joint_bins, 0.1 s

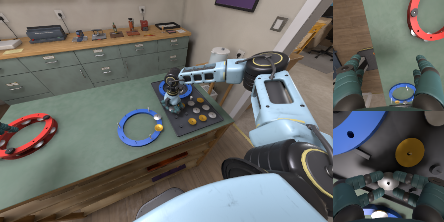R joints 104 49 -119 95 -83 70 17, 499 -256 0, 0 0 -100, -90 -43 0, 15, tips 19 -16 107, 19 15 106, -19 16 107, -19 -16 107. L joints 125 70 -107 104 -75 102 22, 436 343 199, 0 0 -100, 98 -21 0, 112, tips 19 66 131, 19 -66 131, -19 -66 131, -19 66 131. Torso joints 679. Base. Head -26 49. Camera 123 -34 496, 59 -29 -76, -44 -90 0

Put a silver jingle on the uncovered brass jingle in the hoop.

130 129 129 129 129 130 128 28 128 128 128 128 128 128 128 128 128 128 128 128 128 128 128 128 128 128 128 255 128 128 128 128 128 128 128 128 128 128 128 128 128 128 128 128 128 128
